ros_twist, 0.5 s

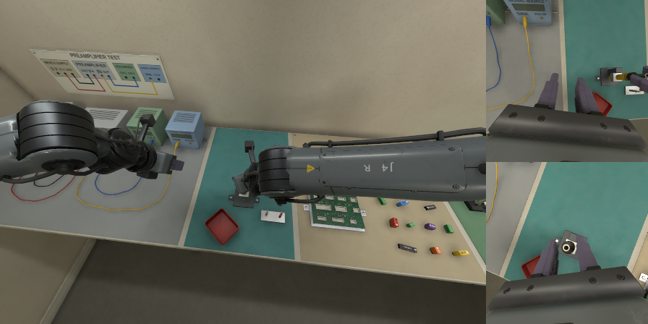R 522 35 157, 45 26 -85, 50 -87 0, 34. L 510 246 233, 49 -10 -87, -21 -98 0, 32. Camera 232 8 664, 58 6 -81, 11 -99 0

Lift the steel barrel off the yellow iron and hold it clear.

right_twist: {linear: {x: 0.000, y: 0.000, z: 0.003}, angular: {x: 0.03, y: -0.03, z: 0.00}}
right_gripper: {position: 0.000}
left_twist: {linear: {x: 0.000, y: 0.000, z: 0.000}, angular: {x: 0.00, y: 0.00, z: 0.00}}
left_gripper: {position: 0.032}
